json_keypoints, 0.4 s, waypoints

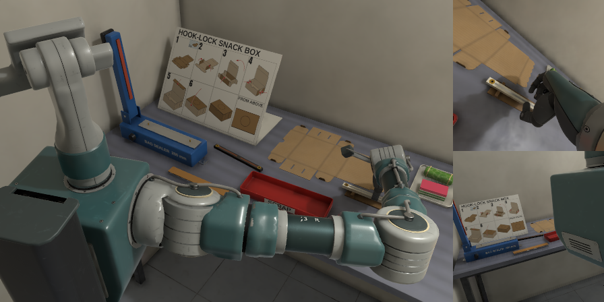R 526 -538 39, 1 -1 -100, 94 -34 1, 12, tips 18 28 107, 17 66 108, 6 43 74, -10 40 66, -21 39 59. Camera -384 -351 860, 75 20 -63, 25 -97 -1
{"arm": {"points": [524.4, -537.4, 158.9, 510.5, -532.5, 38.8, 540.9, -543.4, 39.1], "thumb": [17.7, 27.5, 106.6], "index": [17.5, 66.5, 107.9], "middle": [6.2, 43.3, 73.9], "ring": [-9.7, 40.2, 65.8], "little": [-21.0, 39.4, 59.3]}}

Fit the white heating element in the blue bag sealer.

{"arm": {"points": [523.2, -534.8, 132.6, 509.1, -529.9, 12.5, 539.7, -540.6, 12.8], "thumb": [17.6, 27.6, 106.6], "index": [18.1, 66.7, 107.7], "middle": [6.2, 43.7, 73.3], "ring": [-9.8, 40.1, 65.8], "little": [-21.3, 39.5, 58.7]}}
